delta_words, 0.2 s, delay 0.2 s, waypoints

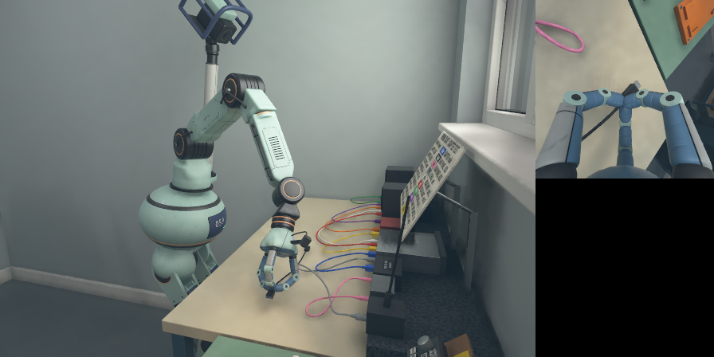R -1 444 792, -19 79 -58, -96 -28 -7, 1, tips 0 -10 133, 5 3 131, -8 6 133. Base. Camera 487, -1 21 98, 100 3 0

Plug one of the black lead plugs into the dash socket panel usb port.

R right 3 up 51 tipnear 9 ccw 13 tipleft 3 close 1t500505497i496498498m505496495 B500500500
